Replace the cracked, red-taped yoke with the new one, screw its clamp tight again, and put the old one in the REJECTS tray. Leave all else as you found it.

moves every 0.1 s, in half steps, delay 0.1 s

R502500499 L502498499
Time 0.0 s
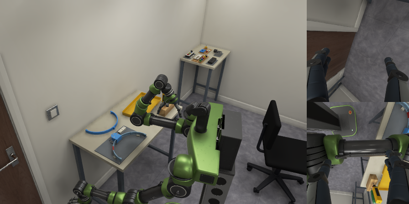C535 R537736562500600500404500526126t500425646i512574647m488574647e487758578 L391884484454588513585548477126t500575645i512426647m488426647e485821458

R502498499 L502496499
R502492499e500498500 L502490499e496490500
R502484499e500488500 L500482500e497482502
R503476498e500480500 L500474500e497472502
R504468500e500472500 L502468499e497464502
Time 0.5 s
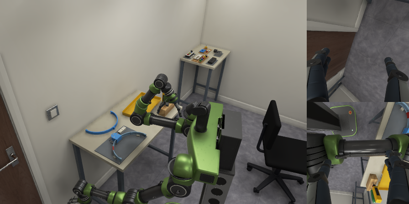C535 R537735562500600500404500526126t500425646i512574647m488574647e487757578 L391882484454588512585548477126t500575645i512426647m488426647e485820458

R504460500e500464500 L503460501e498456501
R503452501e500458500 L503452501e498450501
R502446499e499450498 L503444501e498446501
R502438499e499444498 L502436499e497444499
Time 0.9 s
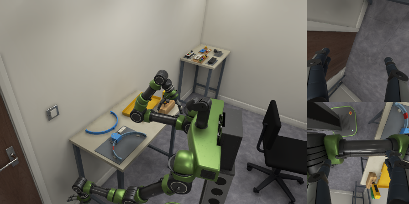C535 R537727562500600500404500526126t500425646i512574647m488574647e487751578 L391875484454588512585548477126t500575645i512426647m488426647e485814458

R502436499e499442498 L502436499e497444499
R503442498e500446500 L502442499e496444500
R503446498e500450500 L502444499e496446500
R502450499e500456500 L502448499e496446500
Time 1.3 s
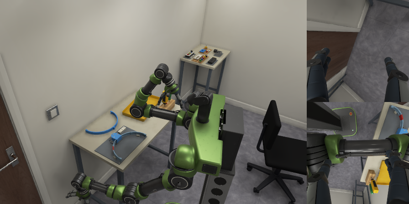C535 R537717562500600500404500526126t500425646i512574647m488574647e487740578 L391865484454588513585548477126t500575645i512426647m488426647e486805458

R502450499e500456500 L502448499e496446500
R502450499e500454500 L502448499e496446500
R504450500e500454500 L502450499e497446502
R504448500e500452500 L502448499e497446502
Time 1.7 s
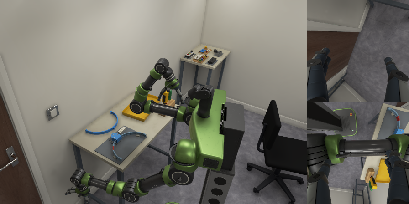C535 R537708562500600500404500526126t500425646i512574647m488574647e487731578 L391856484454588512585548477126t500575645i512426647m488426647e485796458

R503448501e500454500 L502448499e497446502
R502450499e499456498 L503448501e497446502
R502452499e499456498 L503450501e497446502
R502452499e499456498 L503450501e497446502
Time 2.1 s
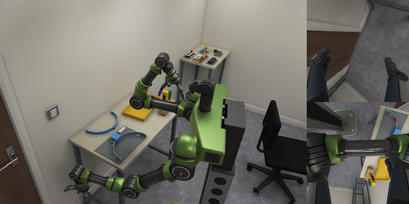C535 R537700562500600500404500526126t500425646i512574647m488574647e487723578 L391847484454588512585548477126t500575645i512426647m488426647e485787458

R503450498e500456500 L502450499e496446500
R503450498e500456500 L502448499e496446500
R503450498e500454500 L502448499e496446500
R502450499e500456500 L502448499e496446500
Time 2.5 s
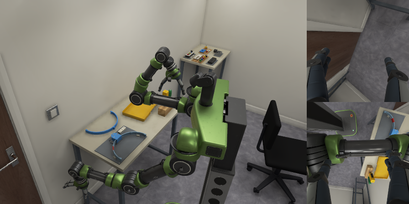C535 R537691562500600500404500526126t500425646i512574647m488574647e487714578 L391839484454588512585548477126t500575645i512426647m488426647e486779458

R503450501e500456500 L502450499e496446500
R503450501e500456500 L502450499e496446500
R504446500e500452500 L502446499e496446500
R503446498e499452498 L502446499e497446502
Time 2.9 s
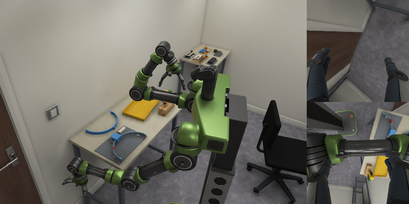C535 R537683562500600500404500526126t500425646i512574647m488574647e487706578 L391830484454588513585548477126t500575645i512426647m488426647e485770458

R503448498e499454498 L502446499e497446502
R502452499e499456498 L503450501e497446502
R502452499e500458500 L503450501e497446502
R502450499e500456500 L503448501e497446502
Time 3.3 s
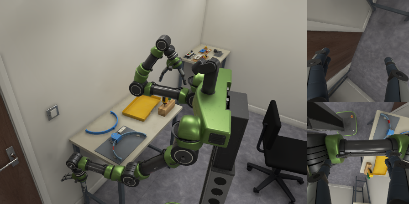C535 R537674562500600500404500526126t500425646i512574647m488574647e487697578 L391821484454588512585548477126t500575645i512426647m488426647e485761458

R503450498e500456500 L503450498e496446500
R504450500e500454500 L503448498e496446500
R504448500e500454500 L503448498e496446500
R502448499e500454500 L502448499e496446500
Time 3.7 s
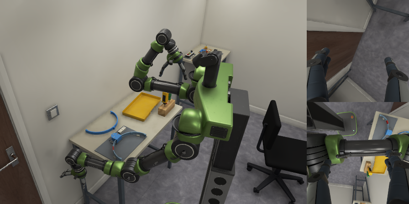C535 R537665562500600500404500526126t500425646i512574647m488574647e487688578 L391813484454588512585548477126t500575645i512426647m488426647e486753458

R502450499e499456498 L502448499e496446500
R502450499e499456498 L502448499e496446500
R503450498e500456500 L502448499e496446500
R504450500e500456500 L502450499e496446500
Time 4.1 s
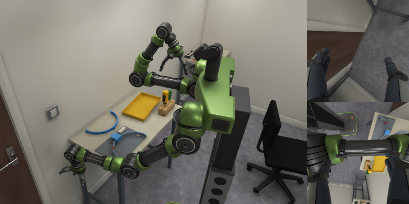C535 R537657562500600500404500526126t500425646i512574647m488574647e487680578 L391804484454588513585548477126t500575645i512426647m488426647e486744458

R504450500e500456500 L503450501e496446500
R504450500e500456500 L503448501e496446500
R503450498e499456498 L503448501e496446500
R503454498e499460498 L502452499e496446500
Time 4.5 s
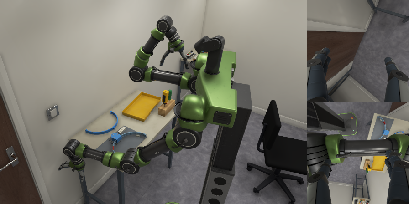C535 R537648562500600500404500526126t500425646i512574647m488574647e487671578 L391795484454588513585548477126t500575645i512426647m488426647e486736458

R502460499e501466497 L502460499e496446500
R502468499e502474499 L502468499e496450500
R502476499 L503476498e496462500
L502484499
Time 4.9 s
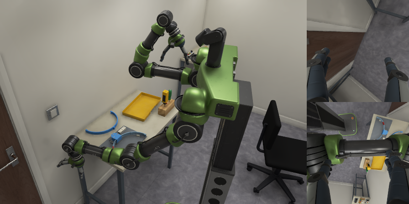C535 R537641562500600500404500526126t500425646i512574647m488574647e487664578 L391789484454588512585548477126t500575645i512426647m488426647e486727458

L502490499
R504496500
hold
hold
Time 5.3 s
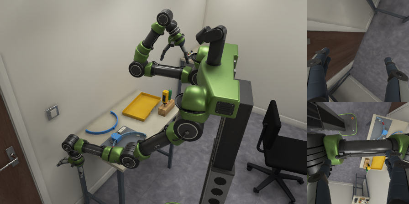C535 R537640562500600500404500526126t500425646i512574647m488574647e487663578 L391788484454588512585548477126t500575645i512426647m488426647e485725458

hold
R496482498492498484500t500503500i500497500m500497500 Lt500497500i500504500m500504500
R486466497483496466500t500511500i500489500m500489500 Lt500488500i500512500m500512500
R473448491470494441500t500512500i500488500m500488500 Lt500488500i500512500m500512500
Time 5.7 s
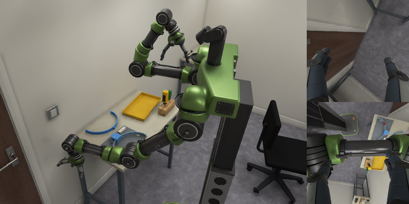C535 R537639562505600498403505526126t500427646i512572647m488572647e487663578 L391788484454588512585548477126t500573646i512429647m488429647e485725458

R462442488459492426500t500511499i500489499m500489499 Lt500489500i500511500m500511500
R450438484450492416500t500511499i500490499m500490499 Lt500489500i500511500m500511500
R441438480445494414500t500503500i500498500m500498500 Lt500489500i500511500m500511500
R431440477440498415500t500520501i500485501m500485501 Lt500489500i500511500m500511500
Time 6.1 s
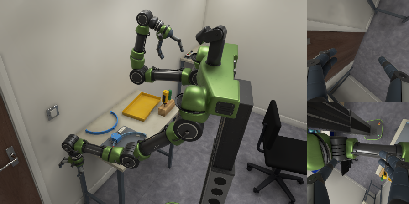C535 R531629560547585475415551514097t500442645i512557646m488557646e488674577 L391788484454588512585548477096t500558646i512444647m488444647e485725458

R421442476439502416500t500504501i500497501m500497501 Lt500489500i500511500m500511500
R407448475437508417500t500520499i500484500m500484500 Lt500496500i500503500m500503500
R393454475437514417500t500495499i500502499m500502499 Lt500481498i500514499m500514499
R375464473440522417500 Lt500499500i500501500m500501500
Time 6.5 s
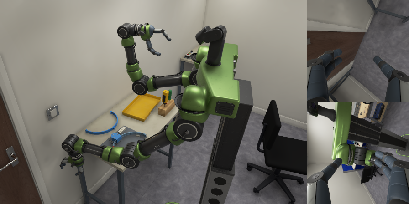C535 R517618555578538450451586488073t500456646i512546647m488546647e492690573 L391788484454588512585548477076t500547646i512454647m488454647e486725458

R361476473442528418500 Lt500482497i500515498m500515498
R348490474447536418500 Lt500505500i500497500m500497500
R338506473450540418500 Li500497500m500497500
R333526474457546419500
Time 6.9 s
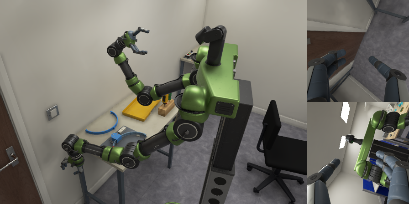C535 R492612551572479434491592461087t500447646i512551647m488551646e500707568 L391788484454588512585548477058t500537645i512462646m488462646e486725458

R331546473462550420500
R334566475471554422500
R340584477477556425500
R351600479486556428500
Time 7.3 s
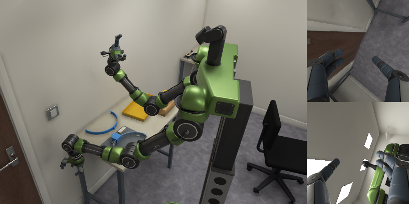C535 R457622546524435428519576437087t500447646i512552646m488552646e514725561 L391788484454588512585548477069t500544645i512458647m488458647e486725458

R361614480492556430500
R375628483500556432500
R387640488505554431500
R404652493507550432500
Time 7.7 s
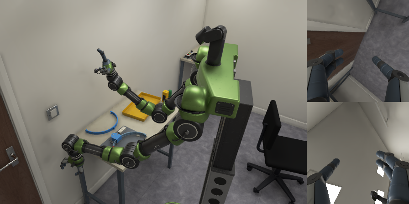C535 R435640544479432430525565429087t500447646i512552646m488552646e523733557 L391788484454588513585548477069t500544645i512458647m488458647e486725458

R422662499507544432500
R445672510501534429500
R466678521494524426500
R491682527486518424500
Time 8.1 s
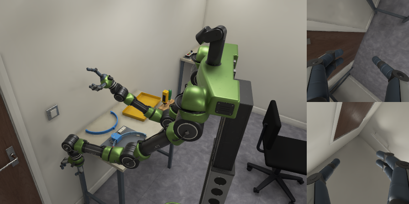C535 R420669545437451439532555423087t500447646i512552646m488552646e537741554 L391788484454588513585548477069t500544645i512458647m488458647e485725458

R509682530483516423500
R528680527483516426500
R545678519485516427500
R557674498498514428500
